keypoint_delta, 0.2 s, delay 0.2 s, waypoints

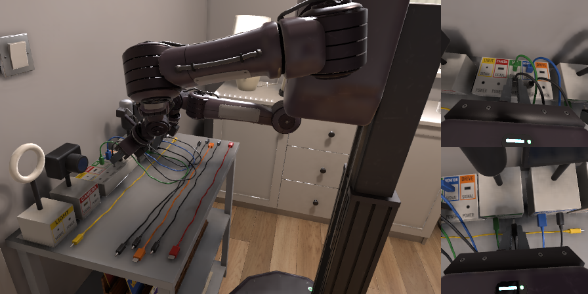R -212 517 1006, -41 90 10, 25 0 97, 11. L -308 489 851, -69 71 18, 25 0 97, 11. Base. Camera 567, 2 45 89, 100 -5 0

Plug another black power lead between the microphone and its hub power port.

R486499503503501511498501490 L501515500497500490502500510 B501500500
